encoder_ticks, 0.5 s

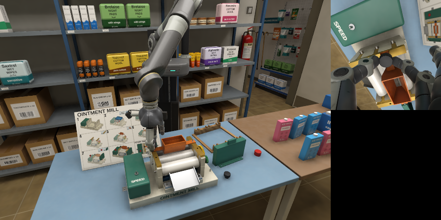R joints -35 57 -41 101 39 51 132, 612 42 199, 0 0 -100, -100 -3 0, 24, tips 0 -25 176, 30 95 176, 0 23 178, -30 95 176. Torso joints 968. Base. Camera 1247 193 664, -89 -13 -43, -13 99 -3
1644,2694,1580,3193,2491,2628,3548,24,0,-25,176,30,95,176,0,23,178,-30,95,176,968,0,0,2048

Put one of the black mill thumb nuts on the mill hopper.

1690,2665,1644,3190,2427,2588,3329,34,0,-31,175,30,95,176,0,28,178,-30,95,176,968,0,0,2048
